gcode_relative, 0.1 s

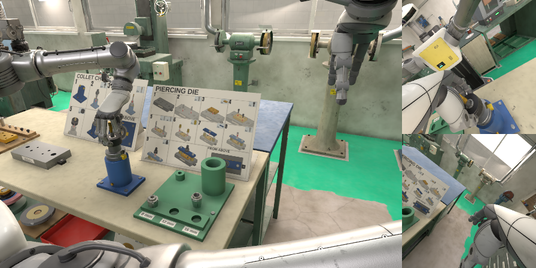R 546 -441 1250, 0 0 -100, 100 0 0, 104, tips 9 -10 133, 25 112 135, 7 113 135, -11 113 131. L 564 155 1026, -1 0 -100, 99 11 -1, 42, tips 14 -21 134, 26 -79 136, 7 -79 136, -11 -47 60. Base. Camera -2 -413 1400, 81 38 -44, 41 -91 -3

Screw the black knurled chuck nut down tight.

T2 G91 G1 X0.0 Y0.0 Z0.0 A0.0 B0.0 C0.0 S26.9
T2 M100 (thumb) 2.0 2.8 2.1
T2 M100 (index) 0.5 -2.8 1.2
T2 M100 (middle) 0.5 -1.7 0.8
